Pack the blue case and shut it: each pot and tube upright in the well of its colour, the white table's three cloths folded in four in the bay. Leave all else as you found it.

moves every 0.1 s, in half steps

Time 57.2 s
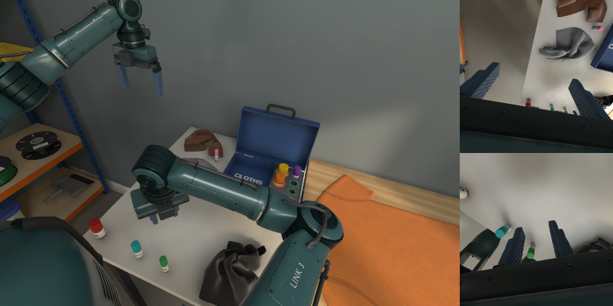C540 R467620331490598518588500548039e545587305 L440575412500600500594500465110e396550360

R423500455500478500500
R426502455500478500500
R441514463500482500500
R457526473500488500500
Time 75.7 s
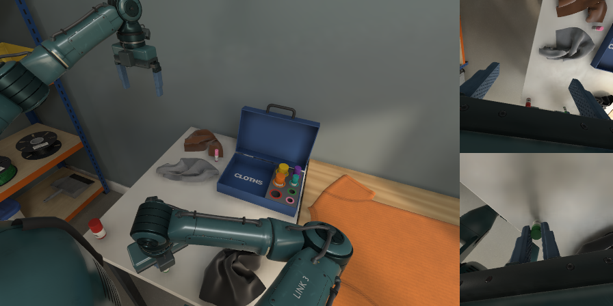C540 R470638313490598515583500555016e549593299 L440575412500600500594500465110e396550360

R500492500
R500480500
R500462500
R501444502
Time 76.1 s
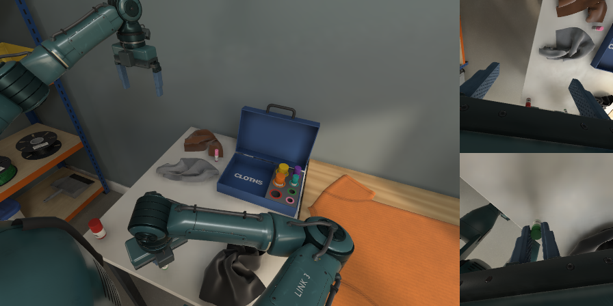C540 R470632313490598515583500555016e549591300 L440575412500600500594500465110e396550360

R505430503
R511426507497502500500
R531442516497510500500
R554462528500518500500
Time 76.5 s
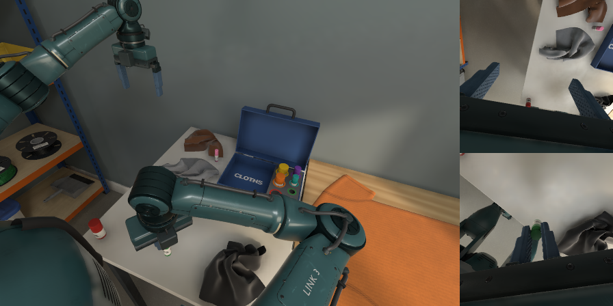C540 R475618315491599514586500551016e551583301 L440575413500600500594500465110e396550360

R569482536500520500500
R573494541500522500500
R573500541500522500500
R573502538502522499500
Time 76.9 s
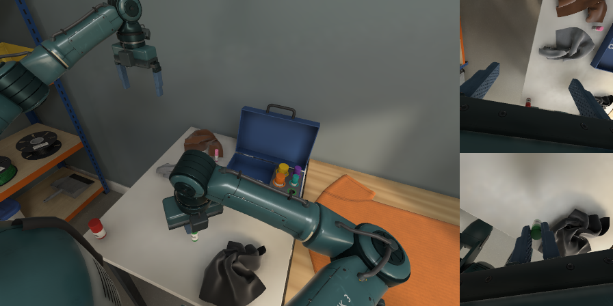C540 R491616324493599516593501537016e561581291 L440575412500600500594500465110e396550360

R573500538500522497500
R574500539499522498500
R574500539500522500500
R574502539502522499500
